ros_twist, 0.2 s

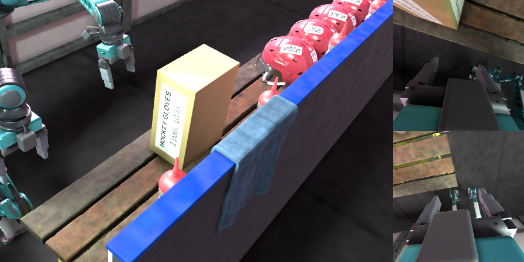R 499 4 845, 0 0 -100, 0 -100 0, 94. L 350 454 791, 17 10 -98, 11 -99 -8, 94. Camera 1118 -333 1577, -38 64 -67, 78 60 14

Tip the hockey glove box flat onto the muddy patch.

right_twist: {linear: {x: 0.000, y: 0.000, z: 0.000}, angular: {x: 0.00, y: 0.00, z: 0.00}}
right_gripper: {position: 0.094}
left_twist: {linear: {x: 0.065, y: -0.022, z: -0.062}, angular: {x: 0.27, y: -0.51, z: 0.27}}
left_gripper: {position: 0.094}
